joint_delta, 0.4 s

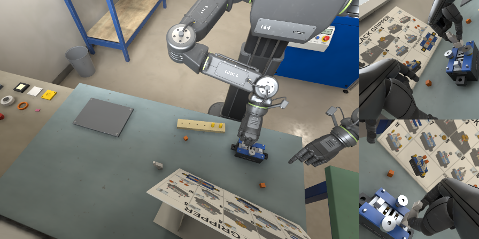R joints 74 27 -96 109 33 -81 91, 510 -28 87, 3 0 -100, 100 -2 3, 2, tips 13 28 104, 13 48 106, 6 38 52, -9 35 47, -18 34 43. L joints 110 42 -145 108 -16 -8 118, 526 134 103, 13 -18 -97, -68 69 -22, 46, tips 12 1 104, 13 -79 106, 5 -37 62, -8 -34 55, -18 -33 50. Torso joints 781. Base. Camera 855 -163 677, -52 -17 -84, -30 95 -1

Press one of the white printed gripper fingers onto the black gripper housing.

R528493460493513519535498t501512496i502488496m500500500r500500500l500500500 L499500501500500500500501t500500500i500500500m500500500r500500500l500500500 B500500500
